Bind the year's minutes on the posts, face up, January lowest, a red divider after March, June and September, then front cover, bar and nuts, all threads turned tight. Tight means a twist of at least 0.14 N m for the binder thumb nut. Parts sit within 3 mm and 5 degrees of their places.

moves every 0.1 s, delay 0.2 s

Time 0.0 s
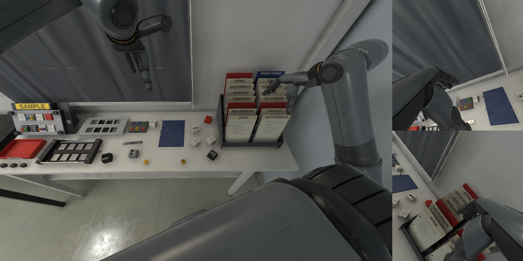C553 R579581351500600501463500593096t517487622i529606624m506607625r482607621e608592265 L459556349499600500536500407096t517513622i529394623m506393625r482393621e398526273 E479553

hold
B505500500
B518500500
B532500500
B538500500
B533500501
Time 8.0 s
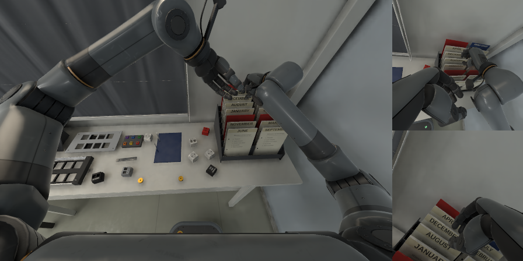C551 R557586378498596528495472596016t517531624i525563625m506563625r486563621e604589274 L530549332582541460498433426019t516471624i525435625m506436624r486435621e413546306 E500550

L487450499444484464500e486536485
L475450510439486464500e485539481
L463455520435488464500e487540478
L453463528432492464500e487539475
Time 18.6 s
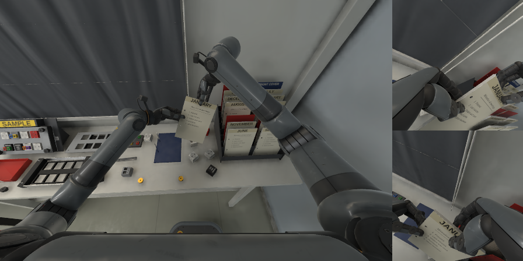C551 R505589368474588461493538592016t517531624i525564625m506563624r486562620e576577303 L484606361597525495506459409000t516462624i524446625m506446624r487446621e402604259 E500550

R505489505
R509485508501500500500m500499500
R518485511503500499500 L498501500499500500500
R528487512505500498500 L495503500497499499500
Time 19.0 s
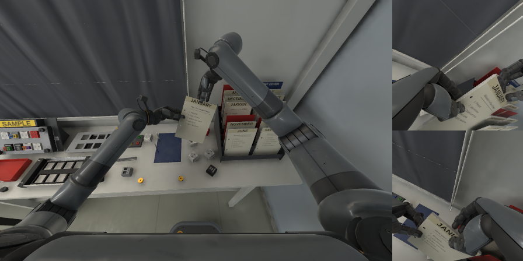C551 R506586369474588462493538592016t517531624i525563625m506563624r486562620e576575303 L484606361597525495506459409000t516462624i524446625m506446624r487446621e402604259 E500550

R537493512507500497500 L490507501493499498500
R544500511509500496500 L485512502489498496500
R548503511510500496500 L480515503486497495500
R549504511510501496500 L477517503484497495500
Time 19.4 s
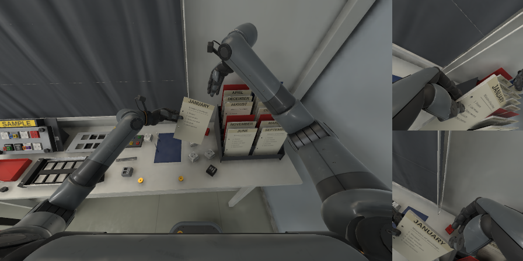C551 R519582375477592469494530595015t517531624i525563625m506562624r486562620e581572303 L480608361597523495506453412000t516462624i524446625m506446624r487446621e401604259 E500550

R549505511510501496500 L475518503483497495500
R549505511511500496500 L475518503483497495500
R548505511511500496500e526501480 L475519503483497495500
R548505511510500496500 L474519503483497495500
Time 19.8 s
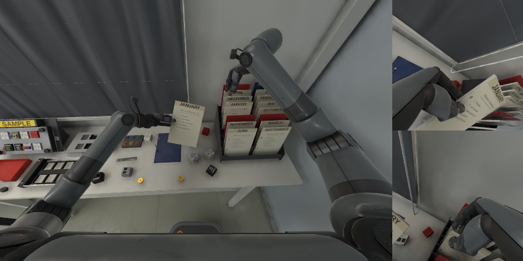C551 R541584380482597484496515599015t517531624i525563625m506562624r486562620e592574296 L470616363599514495506432427000t516462624i524446625m506446624r487446621e399602258 E500550

R549505511510500496500 L474519503483497495500
R549505511510500496500 L475518503483497495500t506466483i498521489m500507497
R549505511511501496500 L476518503483497495500
R549505511511501496500 L476519503483497495500
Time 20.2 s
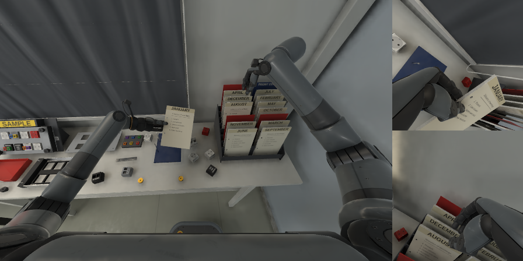C551 R562586386488599499496500600015t517531624i525563625m506562624r486562620e602575287 L459624364600505498503416446000t516462624i524446625m506446624r487446621e398601260 E500550

R549506511510500496500 L476518503483497495500
R548506511510500496500 L475518502483497495500
R545505510510501496500 L476519502484497495500
R539504509509501497500 L479521502485498496500
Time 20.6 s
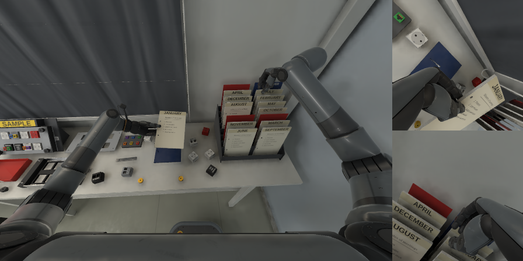C551 R584588392494599515496485599015t517531624i525563625m506562624r486562620e609576279 L448631365600498502498405470000t516462624i524446625m506446624r487446621e399599264 E500550

R529503506506500497500 L485523502489498497500
R519502504504500498500 L490524502493499498500
R509501502 L495524500496500499500
L499522500
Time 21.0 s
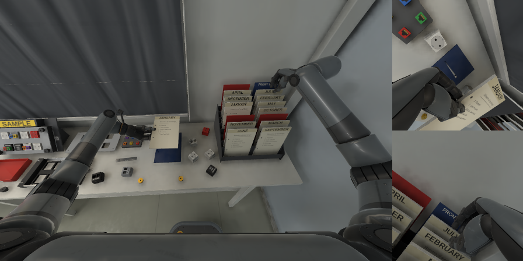C551 R599590395498597526496474597015t517531624i525563625m506562624r486562620e612577274 L440641366600493507494401489000t516462624i524447625m506446624r487446621e401597271 E500550

R500500500 L500517500
L500511500
L500506499
L500503499
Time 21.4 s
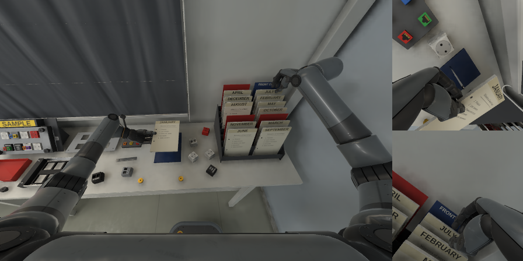C551 R600590396499596527496473596015t517531624i525563625m506562624r486562620e612577274 L439649367599492506493401491000t516462624i524447625m506446624r487446621e405597275 E500550

hold
hold
hold
L500499500
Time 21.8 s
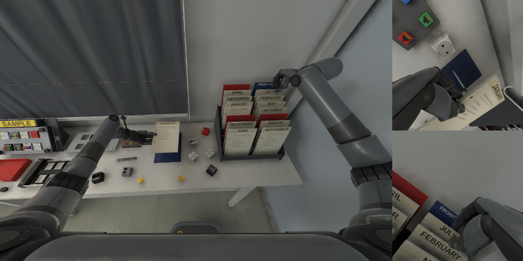C551 R600590396499596527496473596015t517531624i525563625m506562624r486562620e612577274 L439651366600493506493401491000t516462624i524447625m506446624r487446621e406598276 E500550

hold
hold
L500498500
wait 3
R500501500 L499501499499499500500
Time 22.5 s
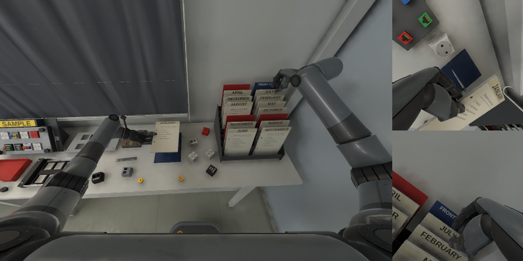C551 R600590396499596527496473596015t517531624i525563625m506562624r486562620e612577274 L439650367600493506493401491000t516462624i524447625m506446624r487446621e406597276 E500550

R500503500501500500500 L499501499498499500500
R500505500 L499501498496499500500
R500505500 L499501498495498500500
R500505501 L499502499496498500500
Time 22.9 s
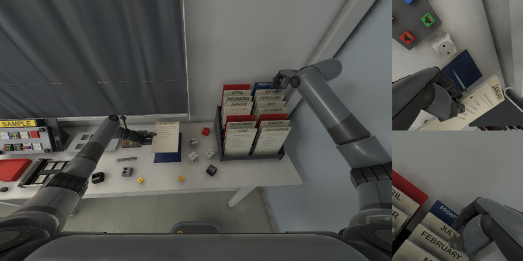C551 R600591396499596527496473596015t517531624i525563625m506562624r486562620e612577274 L439651366599493508494400493000t516462624i524447625m506446624r487446621e406598275 E500550

R500505501 L499503499497499500500
R500504501 L500504499
R500504500 L500505499
R500505500 L501504500t507465483i498521490m500506498
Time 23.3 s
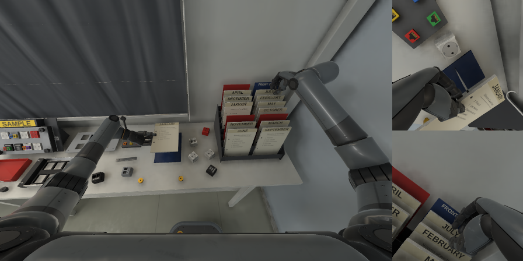C551 R600593397499596528496472596015t517531624i525563625m506562624r486562620e611578274 L439652366599494510494400499000t516462624i524447625m506446624r487446621e406597275 E500550

R500505500 L501504500
R501505501 L500505500
R500505501501499500500 L500504500
L500502500
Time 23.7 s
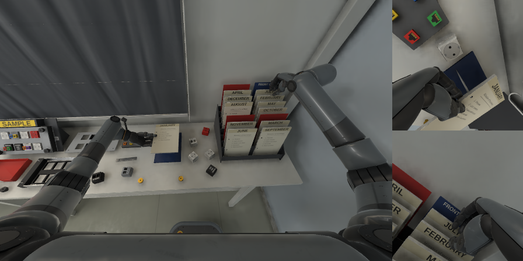C551 R600595397499596528496472596015t517531624i525563625m506562624r486562620e611579274 L439654366599494510494400499000t517462624i524446625m506445625r487446621e407598276 E500550

R500501500500500500500
R500500500
hold
hold
hold
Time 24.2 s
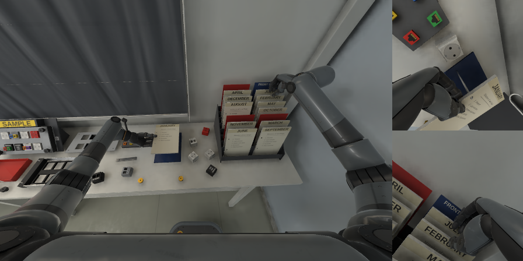C551 R600596397499596528495472596015t517531624i525563625m506562624r486562620e611580274 L439655366599494510494400498000t516462624i524447625m506446625r487446621e407597277 E500550

R500505499 L500506500500500501500
R500510499 L500512500499500503500
R500515499 L500519499499500506500
R500516500499500500500 L499522500499500506500t505472488i499514494m500503499r500501500
R499512499496500500500 L500514501500500505500t501490497i500505498m500501499r500501500
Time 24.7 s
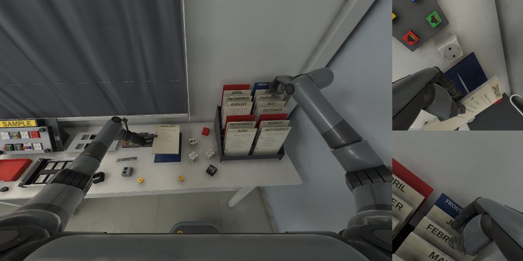C551 R600599397499596528495472596015t517531624i525563625m506562624r486562620e610581274 L439657367599496510496400499000t516464624i524448625m506447624r487448620e408597279 E500550

R500507497492500499500t500504500i500497500m500498501r500498500 L500507500500500504500t500501500i500501500m500500499r500500499
R500502497489500499500t500506500i500495500m500496501r500496500 L498501499499501508500t500502500i500500499m500499500r500499499
R500500498487500499500i500495500m500495500 L495497500498501514500t500502500i500499500m500499500r500498500e486496491
R500500498488500500500t500505500i499495500m500494500r500496500 L493495500498502519500i500498499m500498500r500497500e482494490
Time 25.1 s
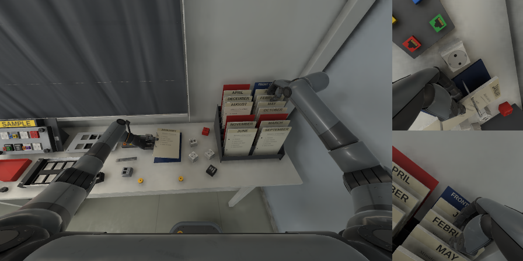C551 R600604396499598522495478597014t517532624i525562625m506562625r486562621e610581274 L439664366599504510504400499003t516465625i524447625m506446624r487447621e410598279 E500550

R500499498491500500500t500505500i499495500m500494500r500496500 L493495500498503522500t500504499i501493500m500494500r500495500e484493493
R500500499495500500500t500500499i499494500m500499500r500496500 L495496500498502523500t501504499i501492500m500493500r499493500e488493496
R500500500498500500500t502513495i499493497m500496497r501494500 L497499500498501523500t501502499e492493499
Rt503526489i499488494m500493496r500498499 L499503500498501523500r500496501
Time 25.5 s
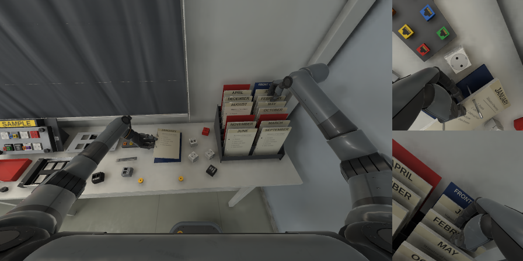C551 R601604395500600506495494600004t517537624i524557625m506556626r486558621e608576280 L436663366595531506531405502008t516468625i524444624m506443624r487444620e403596275 E500550

R500499500t505535483i499483491m500491495r500496498 L500505500499501524500t500499500
R500495500500500500500t505533484r500495498 L501507500499500524500
R500488500m500490495r500495498 L501510499499500523500t500498500
R500477501499500500500 L501510500499500519500
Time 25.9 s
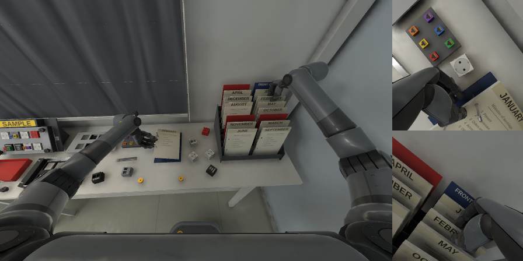C551 R600604394500600503495497600000t516539623i524555625m506555625r487556621e608576281 L434665366579562504562421503017t517471624i525438625m506438624r486438621e401593276 E500550

R499467502498500500500 L500511499499500515500
R499459502 L497504500
R499454502 L494496500500500499500
R499448502e499475511 L492487499501500489500
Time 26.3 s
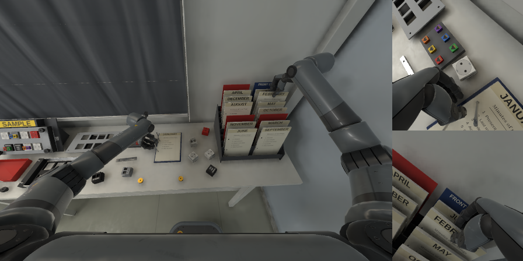C551 R600596395500600502495498600000t516539623i524556625m506555624r487555621e607572283 L433670366557582503582443504015t517469624i525438625m506438624r486437621e404593279 E500550

R499445501501500500500 L492482498501500483500
R499444501502500500500 L493482499501500481500
R499445502502500500500 L496485500500500483500t500502500i500498500m500497501r500498500
R497448502502500500500 L498486500500500487500
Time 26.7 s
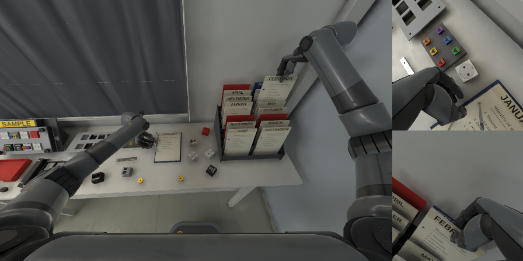C551 R600574396500600502495498600000t516539623i524556625m506555624r487555620e607562288 L431665366567574504574433504015t517469624i525438625m506438624r486437621e401592277 E500550

R494454500 L498485500501500490500i500498500m500498500
R486467497499500501500 L497476499501500487500
R475481493498500502500 L497465499501501481500e489492495
R463497489496500503500 L499458499503502479500e489492493
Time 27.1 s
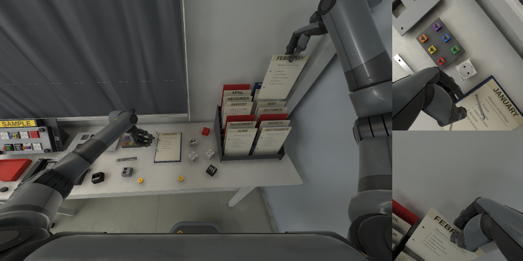C551 R599552396500600505495495600000t517539623i524555625m506555624r487555620e604552293 L431659365581559504559419503019t517471624i525436625m506435625r486436621e398591274 E500550

R455508487493500504500 L502456499506502479500e490496490
R452514486492500504500 L511460497510504484500
R452516485492500504500 L520465496515506490500
R451516485493500504500 L528470496519507496500
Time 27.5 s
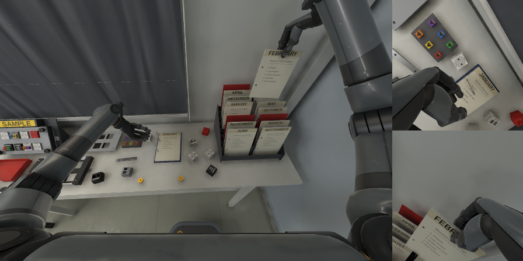C551 R584549392495600498495501600000t517539623i524555625m506555624r487555620e602552295 L431641365594533505533406498019t517471624i525436625m506435624r486435621e393589271 E500550

R451516485493500504500e491510505 L532473495522507499500
R452516485492500504500e490507506 L534474495524507500500
R453515485492500504500 L535474495524507500500
R452515486493500505500 L535473495524507501500
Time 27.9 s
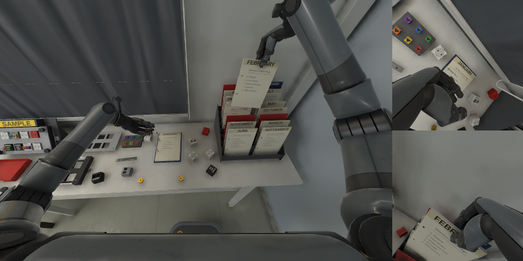C551 R563557385490599488495512599000t517539623i524555625m506555624r487554620e598557298 L442627364597524503524408470019t517471624i525436625m506435624r486435621e391591263 E500550

R451515486493500505500i498481491m500492496 L534474495524507501500
R451516485492500504500 L534475495524507500500
R452516485492500504500 L534476494523507500500
R453518486493500504500 L531477495521507500500
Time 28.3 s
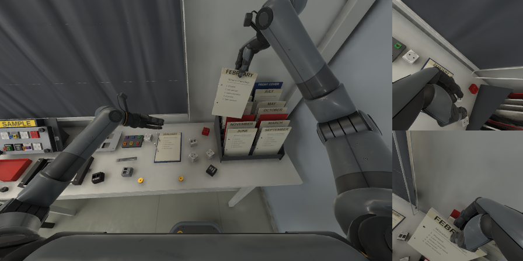C551 R541564379483596477494522597000t517539623i524555625m506555624r487554620e592561301 L458616362597525501520426436019t517471624i525436625m506435624r486435621e391595257 E500550

R455522487493500504500 L526481496518506500500
R460528488494500504500 L519486498513504500500
R466532490495500503500 L512491498508502500500
R473534492496500503500 L506496499
